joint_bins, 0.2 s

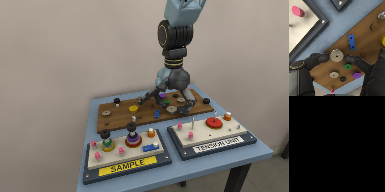R joints 20 33 -2 116 4 29 -38, 607 -212 25, 2 0 -100, 97 22 2, 42, tips 0 -34 158, 30 125 157, 0 31 160, -30 122 159. Torso joints 524. Base. Camera 307 201 382, 64 -59 -50, -71 -70 -8

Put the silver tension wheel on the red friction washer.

128 129 128 128 128 128 128 70 128 128 128 128 128 128 128 128 128 128 128 128 128 128 128 128
